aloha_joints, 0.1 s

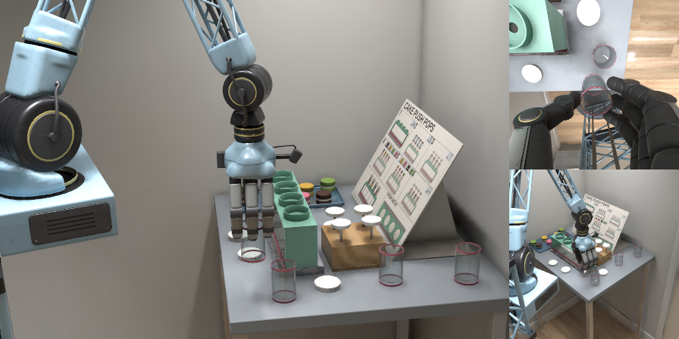R joints -22 22 -34 141 28 24 74, 451 -63 163, -3 -2 -100, -34 -94 3, 45, tips 0 -32 176, 30 28 177, 0 36 179, -30 28 177. Torso joints 620. Base. Camera -35 -1367 761, 34 88 -33, 93 -37 -4
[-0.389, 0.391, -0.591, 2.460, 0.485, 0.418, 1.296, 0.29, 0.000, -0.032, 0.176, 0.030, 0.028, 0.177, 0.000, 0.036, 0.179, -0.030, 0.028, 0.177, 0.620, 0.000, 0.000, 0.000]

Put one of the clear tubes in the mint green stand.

[-0.476, 0.340, -0.599, 2.365, 0.271, 0.570, 1.178, 0.19, 0.000, -0.029, 0.175, 0.030, 0.029, 0.178, 0.000, 0.029, 0.178, -0.030, 0.029, 0.178, 0.620, 0.000, 0.000, 0.000]
